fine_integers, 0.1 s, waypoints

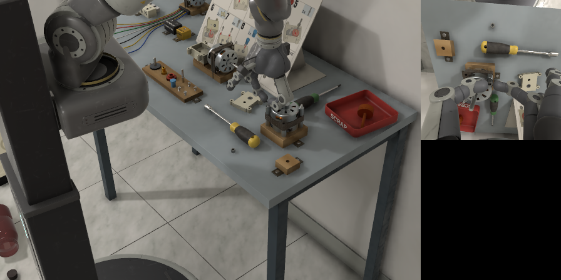R 504 -8 101, 0 0 -100, -18 98 0, 8, tips 0 -17 158, 30 115 164, 0 14 160, -30 114 165. Camera -217 -1133 1046, 34 70 -62, 88 -47 -4
50386,-815,10132,2843,-31262,-17,836,0,-1730,15788,3034,11540,16437,0,1436,15979,-3034,11439,16539

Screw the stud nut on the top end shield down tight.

50303,-851,10129,6631,-30681,-13,860,0,-1718,15790,3034,12276,15897,0,1451,15972,-3034,12325,15865
